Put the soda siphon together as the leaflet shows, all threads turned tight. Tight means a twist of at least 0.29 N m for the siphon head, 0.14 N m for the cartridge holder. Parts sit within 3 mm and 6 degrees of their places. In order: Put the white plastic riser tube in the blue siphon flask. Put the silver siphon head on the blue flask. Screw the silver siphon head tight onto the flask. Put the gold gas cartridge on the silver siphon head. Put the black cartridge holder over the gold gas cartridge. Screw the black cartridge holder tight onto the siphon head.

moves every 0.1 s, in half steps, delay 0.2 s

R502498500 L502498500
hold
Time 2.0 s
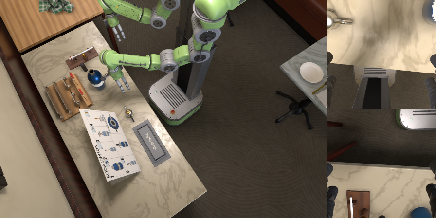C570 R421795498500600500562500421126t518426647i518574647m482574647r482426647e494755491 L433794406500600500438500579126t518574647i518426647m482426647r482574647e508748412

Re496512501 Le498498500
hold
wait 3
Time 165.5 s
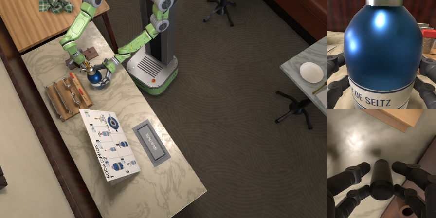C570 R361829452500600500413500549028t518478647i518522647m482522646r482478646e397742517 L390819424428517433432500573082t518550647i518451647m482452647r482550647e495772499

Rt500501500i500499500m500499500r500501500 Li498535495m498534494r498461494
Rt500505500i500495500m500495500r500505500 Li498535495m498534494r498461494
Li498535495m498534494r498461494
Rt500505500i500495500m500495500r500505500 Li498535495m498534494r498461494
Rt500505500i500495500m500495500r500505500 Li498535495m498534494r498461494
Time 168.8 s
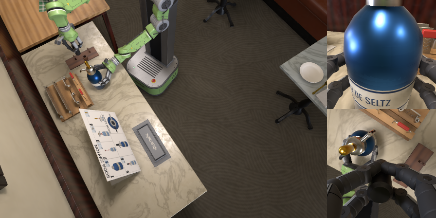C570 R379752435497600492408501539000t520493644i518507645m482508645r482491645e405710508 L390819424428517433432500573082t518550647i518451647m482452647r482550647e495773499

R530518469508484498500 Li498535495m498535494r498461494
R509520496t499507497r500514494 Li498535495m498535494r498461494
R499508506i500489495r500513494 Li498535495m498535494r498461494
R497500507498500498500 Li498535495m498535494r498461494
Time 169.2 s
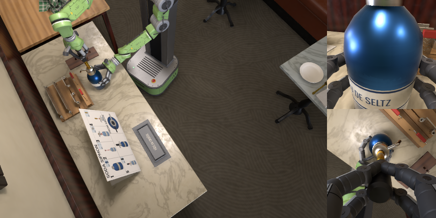C570 R389752423500600501403499524000t520493644i518506645m482507645r482491645e406706497 L390819424428517433432499573082t518550647i518451647m482452647r482550647e495773499

Rt499506498i500491496m500490496r500511495 Li498535495m498535494r498461494
Rt499505498i500492496m500491496r500510496 Li498536495m498535494r498461494
R502504502i500492497m500492497 Li498535495m498535494r498461494
R500510502t499503499i500494498m500493498r500508497 Li498535495m498535494r498461494
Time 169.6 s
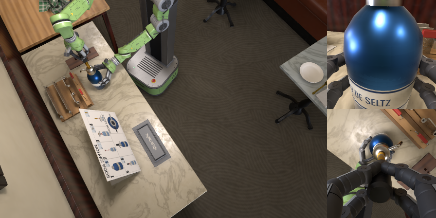C570 R389753424500600500403500524000t520494645i518506645m482508645r482491645e406707497 L390819424428517433432500573082t518550647i518451647m482452647r482550647e495773499

R498518502i500495498m500494498r500507497 Li498535495m498535494r498461494
R498526502t499502499i500496498m500495498r500506498 Li498535495m498535494r498461494
R501532504t499501500i500497499m500497499r500504499 Li498535495m498535494r498461494
R503534503t499500500i500499499m500498499r500503499 Li498535495m498535494r498461494
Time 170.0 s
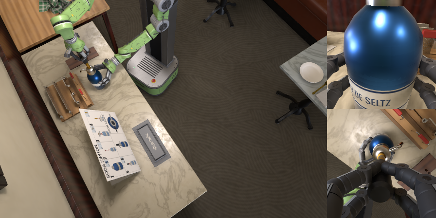C570 R389756423500600500403500524000t520493645i518507645m482508646r482491646e406710497 L390819424428517433432500573082t518550647i518451647m482452647r482550647e495773499

R500536502498500500500t499499500m500499499r500502499 Li498535495m498535494r498461494
R500538502t499499500i500501500m500500499r500502499 Li498535495m498535494r498461494
R501534504 Li498535495m498535494r498461494
R501528504t499501500i500497499m500496499r500505498 Li498535495m498535494r498461494
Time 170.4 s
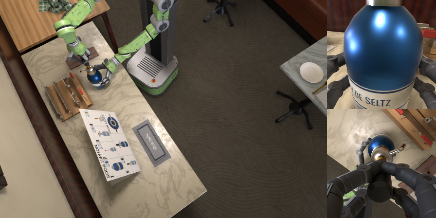C570 R389764423500600500403500524000t520492645i518508645m482509646r482490646e406716498 L390819424428517433432500573082t518550647i518451647m482452647r482550647e495773499

R503520503t499504498i500493497m500492497r500508496 Li498535495m498535494r498461494
R500514502i500492497m500491497r500509496 Li498535495m498535494r498461494
R500510502i500494497m500493497r500508497 Li498535495m498535494r498461494
Ri500494498 Li498535495m498535494r498461494
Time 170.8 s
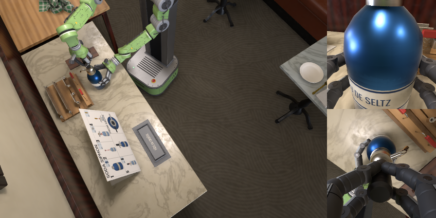C570 R389770423500600500403500524000t520493645i518507645m482508645r482491645e406719498 L390819424428517433432500573082t518550647i518451647m482452647r482550647e495773499

Rr500508497 Li498535495m498535494r498461494
Li498535495m498535494r498461494
R500500502500502500500 Li498535495m498535494r498461494
R501500504500532500500 Li498535495m498535494r498461494
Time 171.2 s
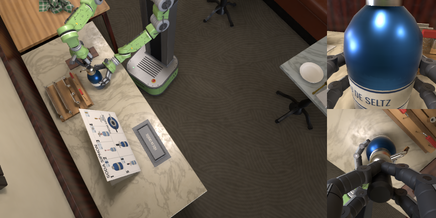C570 R389771423500600500403500524000t520493645i518507645m482508645r482491645e406719498 L390819424428517433432499573082t518550647i518451647m482452647r482550647e495773499

R503502503500576500500 Li498535495m498535494r498461494
R503502503500602500500 Li498535495m498535494r498461494
R503502503500608500500 Li498535495m498535494r498461494
R503502503500610500500 Li498535495m498535494r498461494
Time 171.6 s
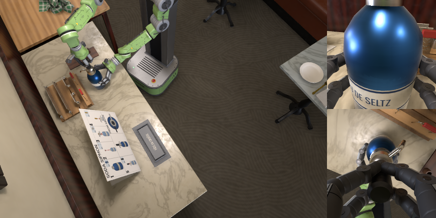C570 R389771423500600500418500557000t520493645i518507645m482508645r482491645e406720498 L390819424428517433432499573082t518550647i518451647m482452647r482550647e495773499

R503502503500612500500 Li498535495m498535494r498461494
R502504502500610500500 Li498535495m498535494r498461494
R502502502500610500500 Li498535495m498535494r498461494
R502502502500610500500 Li498535495m498535494r498461494
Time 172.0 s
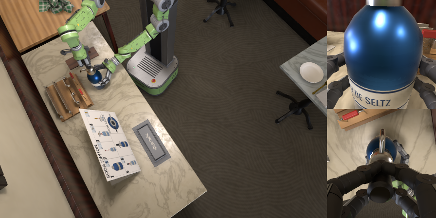C570 R389771424500600499485501599000t520493645i518507645m482508645r482492645e407725498 L390819424428517433432499573082t518550647i518451647m482452647r482550647e495773499

R502504502500610500500 Li498535495m498535494r498461494
R502504502500612500500 Li498535495m498535494r498461494
R502502502500612500500 Li498535495m498535494r498461494
R502502502500610498500 Li498535495m498535494r498461494
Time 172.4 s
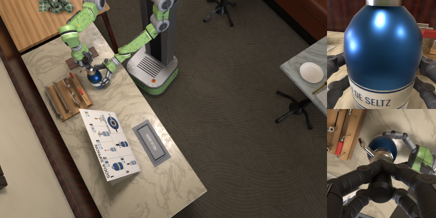C570 R389771423499600499569501573000t520493645i518507645m482508645r482492645e407729496 L390819424428517433432499573082t518550647i518451647m482452647r482550647e495773499

R502504502500610498500 Li498535495m498535494r498461494
R500504502502610500500 Li498535495m498535494r498461494
R500502502502612500500 Li498535495m498535494r498461494
R502502502500612500500t499504499i500493497m500492497r500508497 Li498535495m498535494r498461494
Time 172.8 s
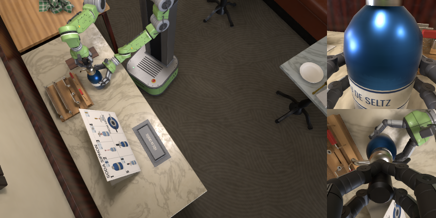C570 R389771423499600500600501500000t520493645i518507645m482508645r482492645e406731495 L390819424428517433432499573082t518550647i518451647m482452647r482550647e495773499

R500504502500610500500 Li498535495m498535494r498461494
R500504502500610498500 Li498535495m498535494r498461494
R500502502500610498500t499503499i500495498m500494498r500507498 Li498535495m498535494r498461494
R500502502500610500500t499502499i500496498m500495498r500506498 Li498535495m498535494r498461494
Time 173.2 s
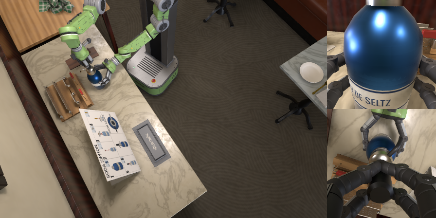C570 R389771423500600500568500427000t520493645i518506645m482508645r482491645e406733494 L390819424428517433432499573082t518550647i518451647m482452647r482550647e495773499

R498502502500612500500i500497499m500496499r500505499 Li498535495m498535494r498461494
R501502504500612500500t499501499i500498499m500497499r500504498 Li498535495m498535494r498461494
R501502504500610498500t499501500r500504499 Li498535495m498535494r498461494
R501504504500610498500 Li498535495m498535494r498461494
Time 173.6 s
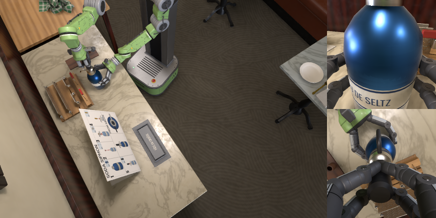C570 R389771423500600500493500400000t520493645i518507645m482508646r482491646e406734494 L390819424428517433432499573082t518550647i518451647m482452647r482550647e495773499

R499502504500610500500t499503499i500496499m500495498r500506498 Li498535495m498535494r498461494
R501502504500610500500t499502499i500497499 Li498535495m498535494r498461494
R501502504500610498500m500497499r500504499 Li498535495m498535494r498461494
R501502504500580498500t499501500i500498499 Li498535495m498535494r498461494
